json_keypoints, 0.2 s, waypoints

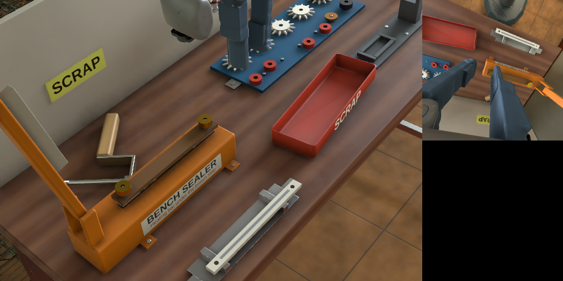R 528 172 228, -6 4 -100, -44 89 6, 32. Base. Camera -109 459 740, 68 -24 -69, -41 -91 -8
{"arm": {"points": [535.3, 167.9, 347.7, 539.5, 148.7, 226.5, 516.3, 195.6, 229.6]}, "base": [0.0, 0.0, 0.000]}

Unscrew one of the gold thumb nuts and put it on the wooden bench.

{"arm": {"points": [544.5, 175.7, 335.0, 549.9, 160.6, 213.2, 519.0, 202.7, 218.0]}, "base": [0.2, 0.1, 0.000]}
